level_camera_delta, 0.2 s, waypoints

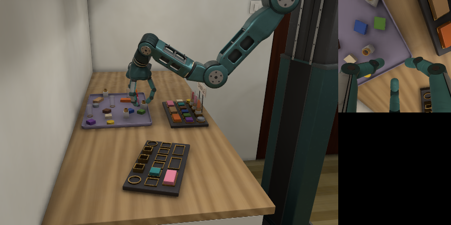R -112 410 1146, 1 100 0, 62 0 -78, 47, tips 0 -32 152, 27 16 152, -27 16 152. Base. Camera 510, 1 37 93, 100 -2 0

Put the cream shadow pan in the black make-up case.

R499506503500501500499t500500500i500499500m500500500 B500500500
